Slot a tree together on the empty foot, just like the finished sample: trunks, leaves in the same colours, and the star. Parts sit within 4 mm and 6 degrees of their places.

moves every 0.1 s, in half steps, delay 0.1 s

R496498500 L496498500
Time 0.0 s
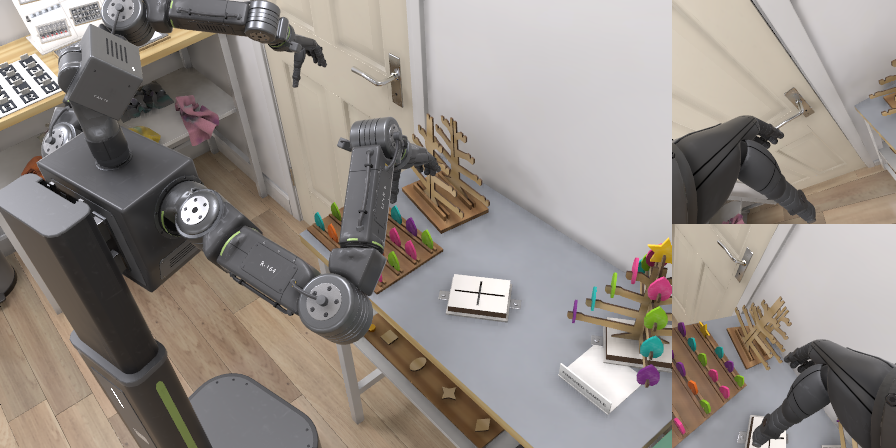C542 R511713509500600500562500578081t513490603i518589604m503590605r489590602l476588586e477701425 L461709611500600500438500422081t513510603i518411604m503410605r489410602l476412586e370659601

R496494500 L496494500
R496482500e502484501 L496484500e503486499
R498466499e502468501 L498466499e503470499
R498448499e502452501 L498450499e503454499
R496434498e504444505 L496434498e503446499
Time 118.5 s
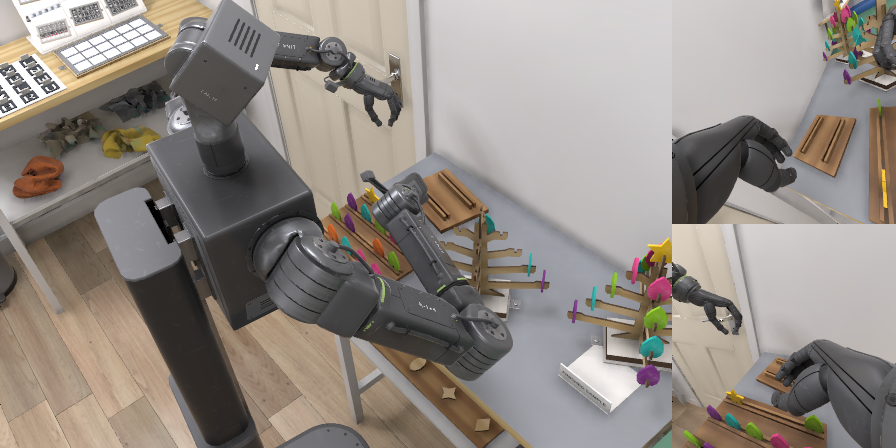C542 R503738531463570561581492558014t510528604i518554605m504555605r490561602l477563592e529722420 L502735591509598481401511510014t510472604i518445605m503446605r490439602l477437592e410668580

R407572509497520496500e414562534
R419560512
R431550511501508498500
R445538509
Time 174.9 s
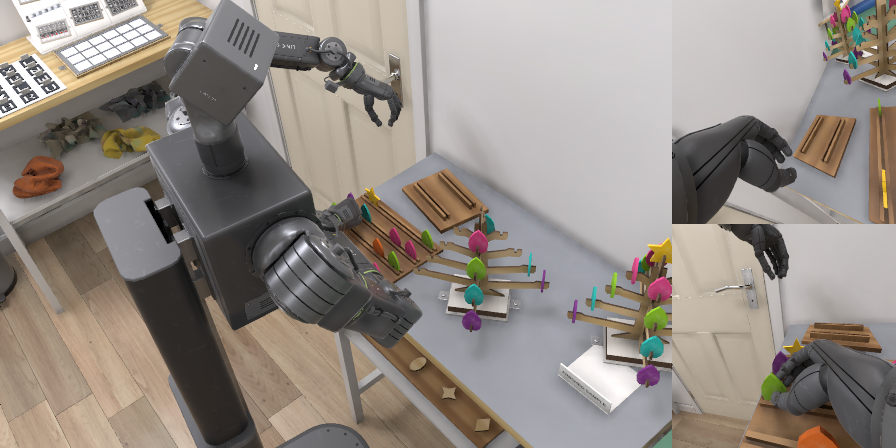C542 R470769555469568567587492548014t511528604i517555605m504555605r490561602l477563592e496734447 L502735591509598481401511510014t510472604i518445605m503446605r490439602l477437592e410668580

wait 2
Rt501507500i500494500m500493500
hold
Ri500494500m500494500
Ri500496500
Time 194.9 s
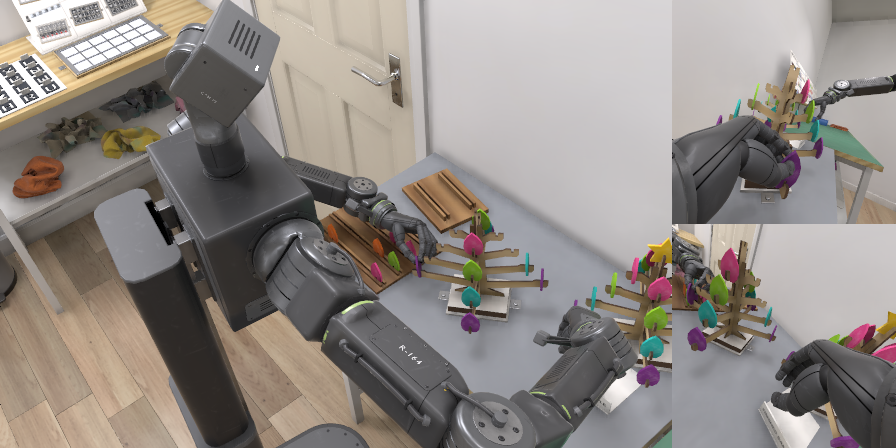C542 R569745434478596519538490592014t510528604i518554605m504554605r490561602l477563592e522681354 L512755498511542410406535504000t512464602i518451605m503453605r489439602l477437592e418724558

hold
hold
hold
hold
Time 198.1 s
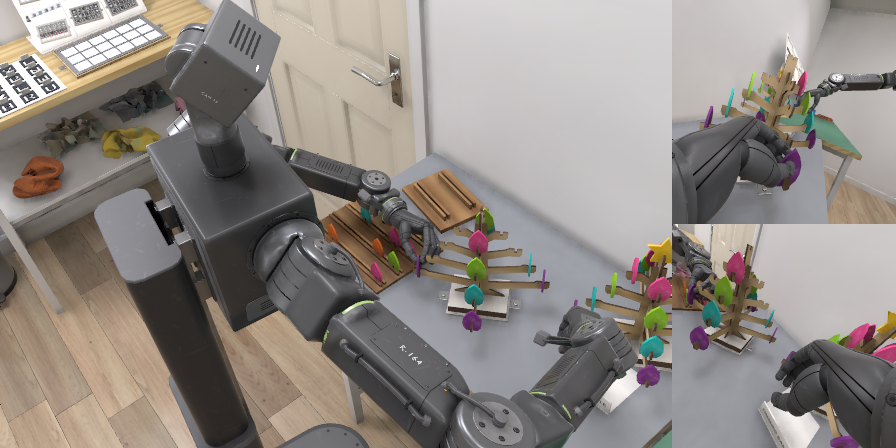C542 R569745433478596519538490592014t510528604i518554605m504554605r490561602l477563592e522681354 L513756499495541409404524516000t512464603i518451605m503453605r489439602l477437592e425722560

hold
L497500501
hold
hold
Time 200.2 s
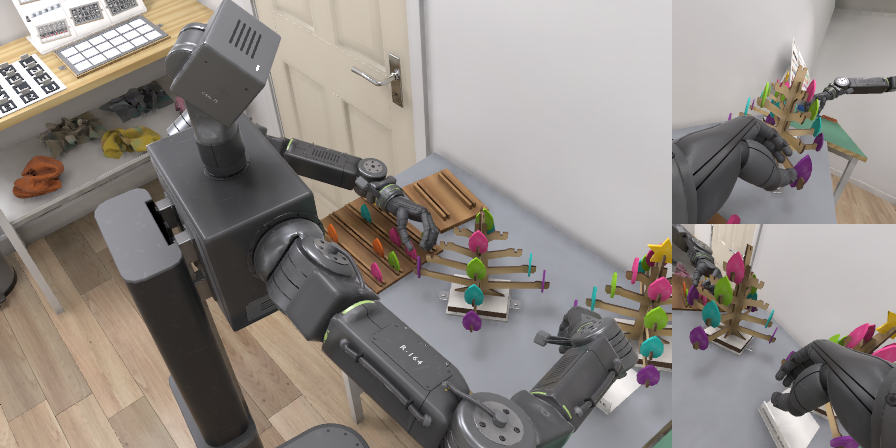C542 R569745434478596519538490592014t510528604i518554605m504554605r490561602l477563592e522681354 L512753509498542409403523513014t510472604i518445605m503446605r489439602l477437592e423718563

L456468601508458511500
L449474593510454512500
L443480583510454512500e400446510
L440486575510454512500e400448501
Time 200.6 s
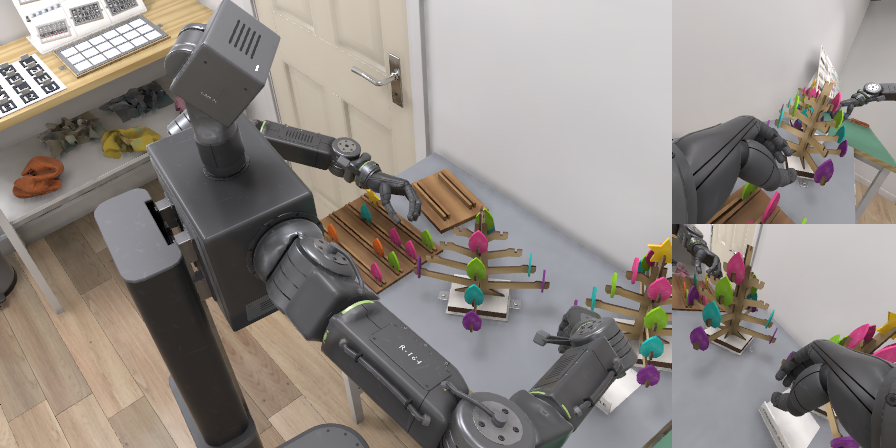C542 R569745434478596519538490592014t510528604i518554605m504554605r490561602l477563592e522681354 L506748525516546413402517491014t510472604i518446605m503446605r489439602l477437592e409710569

L436490570510454512500e404448494
L433494566510454512500e408444490
L431498566510454512500e413446485
L430502565510454512500e418450479
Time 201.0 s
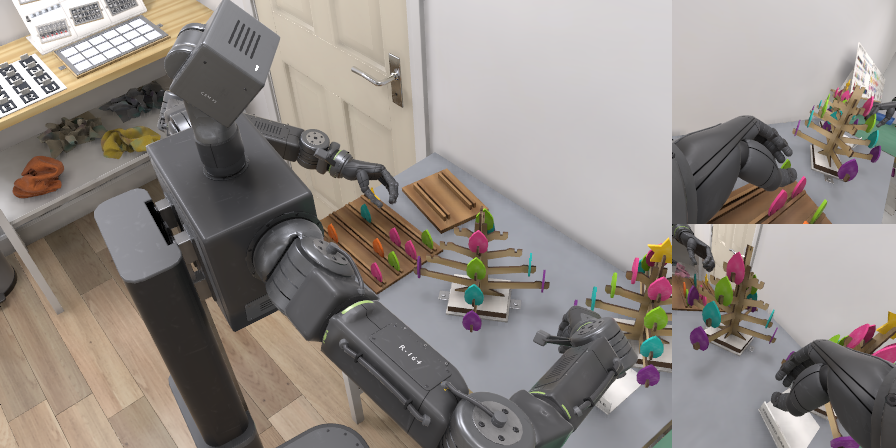C542 R569745434478596519538490592014t510528604i518554605m504554605r490561602l477563592e522681354 L497747537534553422406512467014t510472604i518446605m503446605r489439602l477437592e394701568

L430508567510452512500e420458471
L429514571510452512500e426462468
L428520575508456511500e434472463
L432528577509460509500
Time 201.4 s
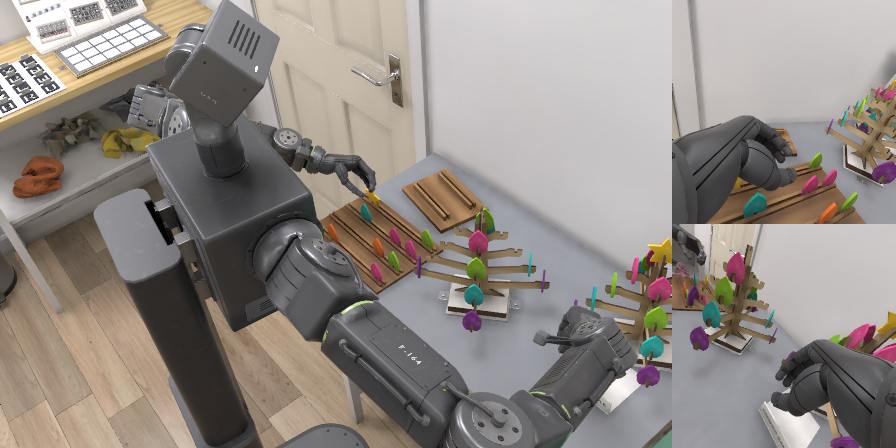C542 R569745434478596519538490592014t510528604i518554605m504554605r490561602l477563592e522681354 L486749550550560438419508442014t510472604i518446605m503446605r489439602l477437592e378692563

L439532572505470507500
L450534564504480505500
L462530550
L470526539
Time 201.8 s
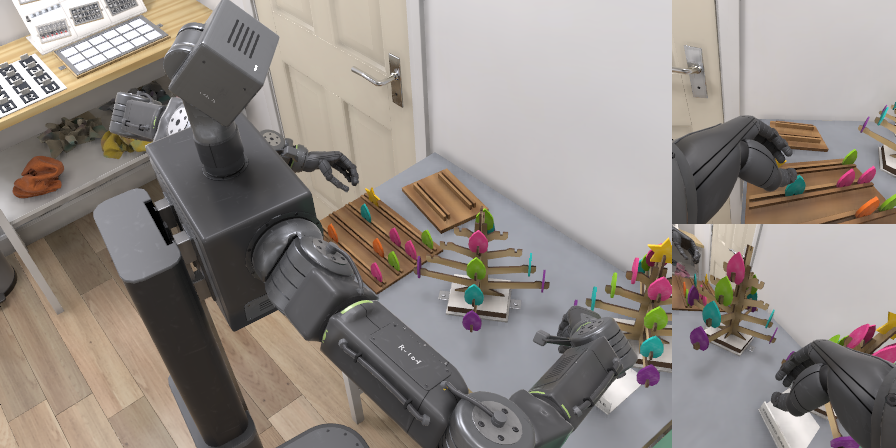C542 R569745434478596519538490592014t510528604i518554605m504554605r490561602l477563592e522681354 L478754560556563446427507432014t510472604i518446605m503446605r489439602l477437592e372694557

L482516525
L489510512
hold
hold
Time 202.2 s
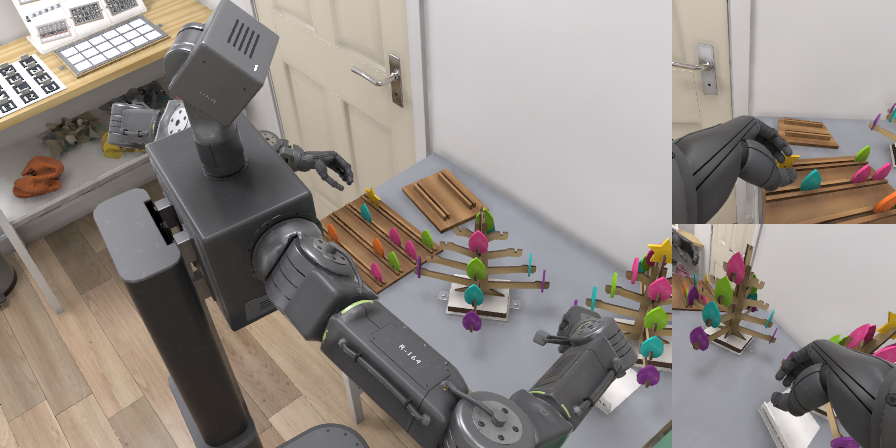C542 R569745434478596519538490592014t510528604i518554605m504554605r490561602l477563592e522681354 L476756564556563447427507432014t510472604i518446605m503446605r489439602l477437592e371696555

hold
hold
L507510490
L517522480
L530538468
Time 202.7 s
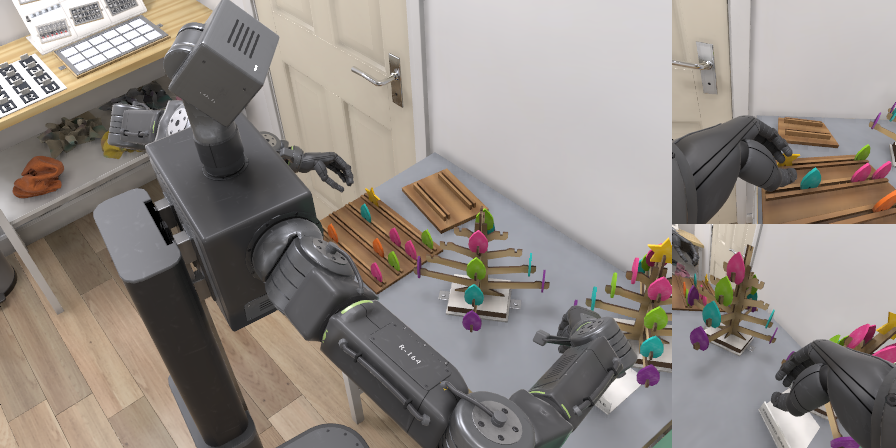C542 R569745434478596519538490592014t510528604i518554605m504554605r490561602l477563592e522681354 L476757563556563447428507431014t510472604i518446605m503446605r489439602l477437592e371696555

L535548464502500501500
L535552464
L529550470
L520544479
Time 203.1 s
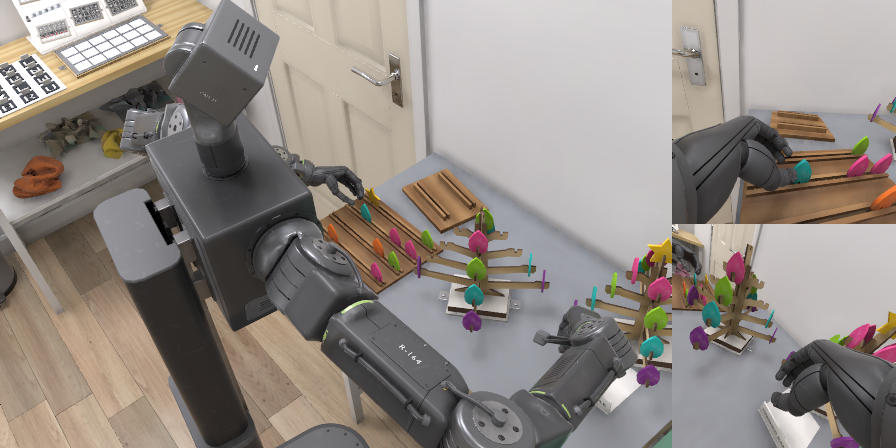C542 R569745434478596519538490592014t510528604i518554605m504554605r490561602l477563592e522681354 L482765558556564447428507431014t510472604i518446605m503446605r489439602l477437592e375702556

L512534486
L505522491
hold
hold
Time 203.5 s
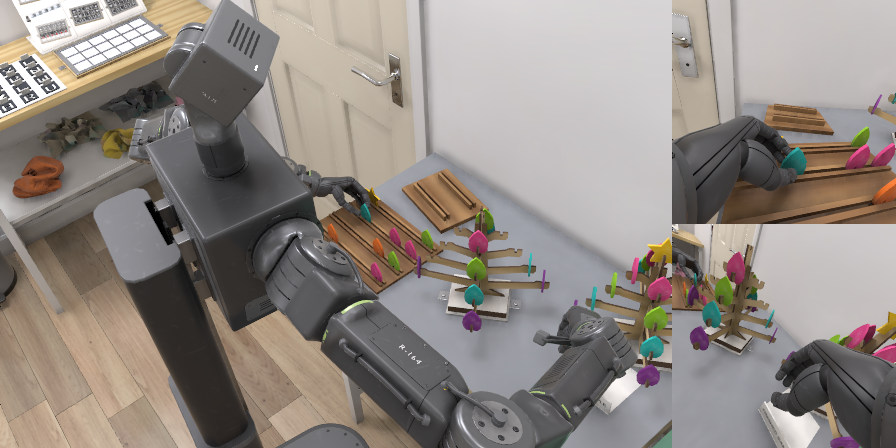C542 R569745434478596519538490592014t510528604i518554605m504554605r490561602l477563592e522681354 L484770555556564447427507432014t510472604i518446605m503446605r489439602l477437592e378708555

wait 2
Lt501493499i500506500m500507500
hold
Li500506500m500506500
Lt500497500i500504500
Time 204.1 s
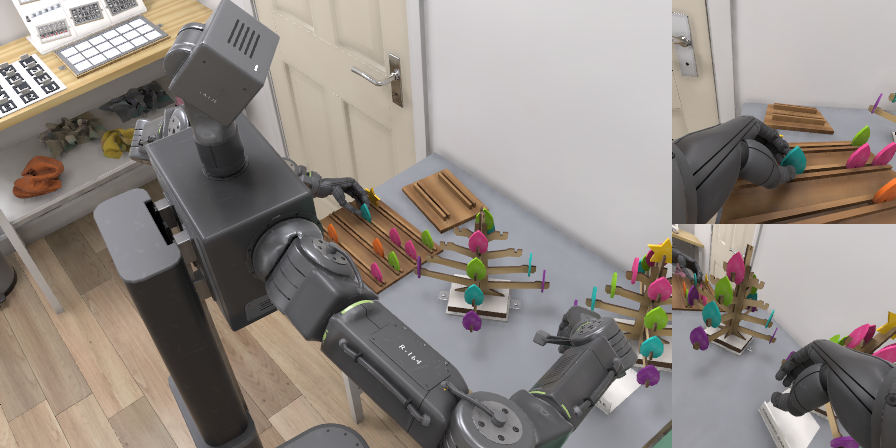C542 R569745434478596519538490592014t510528604i518554605m504554605r490561602l477563592e522681354 L484770555556564447428507431005t511468604i518450605m503451605r489439602l477437592e379708555

Lt500497500m500503499
Lt500496500m500504499
Lt501494499i499502500m500505499
Lt501493498i499503499m500506498
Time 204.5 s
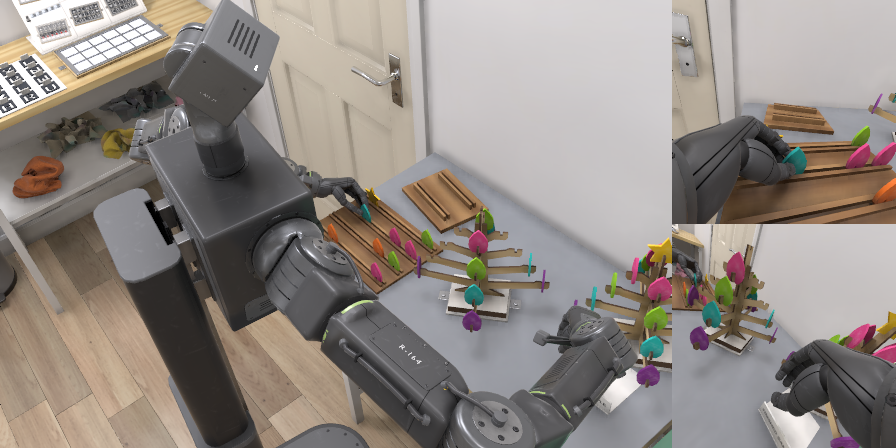C542 R569745434478596519538490592014t510528604i518554605m504554605r490561602l477563592e522681354 L484770555556564447428507431001t511466605i518452606m503452606r489439602l477437592e379708555

Lt501492497i499504499m500507497
Lt501495498i500505498m500507496
hold
hold
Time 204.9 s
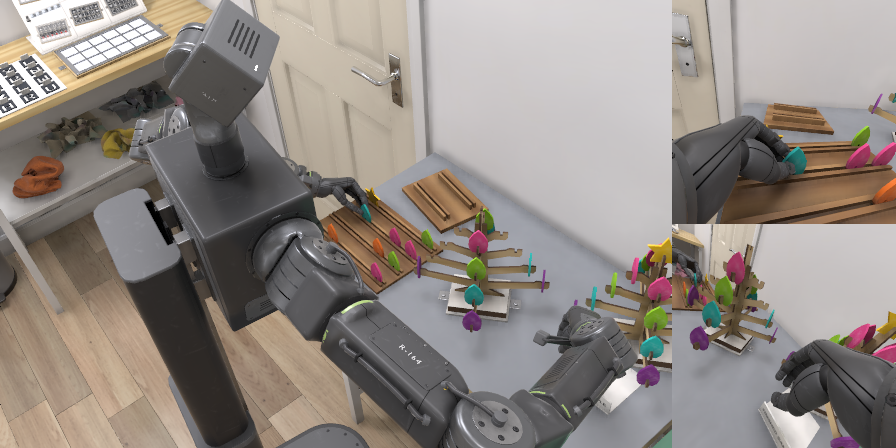C542 R569745434478596519538490592014t510528604i518554605m504554605r490561602l477563592e522681354 L484770555556564447427507432000t511466604i517453606m503453606r489439602l477437592e379708555

hold
L498496499
L498492499
L499488497
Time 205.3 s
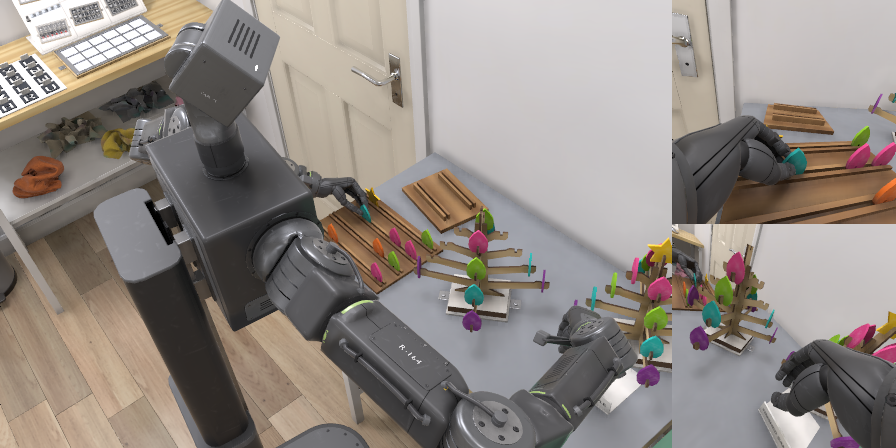C542 R569745434478596519538490592014t510528604i518554605m504554605r490561602l477563592e522681354 L484770555556564447427507432000t511467604i518454605m502454605r489439602l477437592e379708555

L499486497
L499484497
L501478494
L508462484500504500500
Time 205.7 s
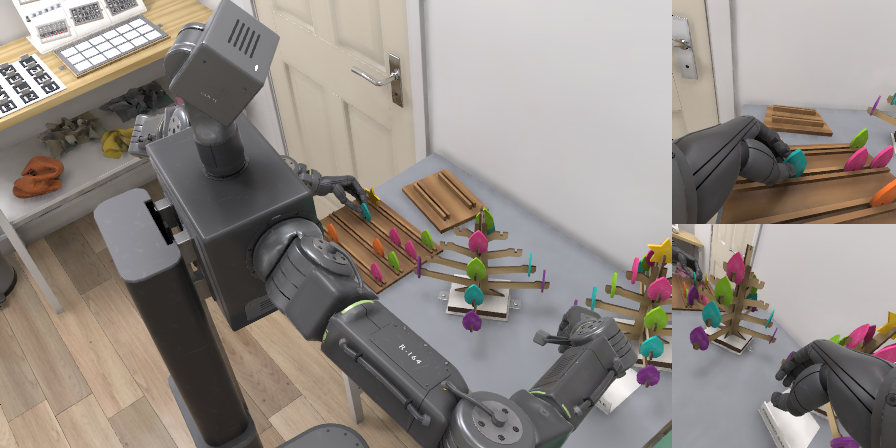C542 R569745434478596519538490592014t510528604i518554605m504554605r490561602l477563592e522681354 L484768555556564447427507432000t511467604i518454605m502454605r489439602l477437592e379706556

L520444470500508500500
L538430450498518499500
L550426436498530499500
L552436432500536500500
